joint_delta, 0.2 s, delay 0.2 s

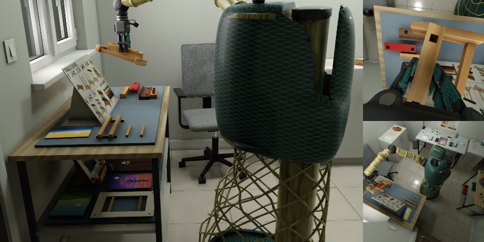R joints 133 32 22 70 -38 -73 -5, 882 -436 1070, -2 2 -100, -21 98 2, 36. Torso joints 594. Base. Camera -242 1325 1347, 39 -86 -33, -92 -40 -2

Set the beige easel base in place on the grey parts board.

R581479446662577533821464
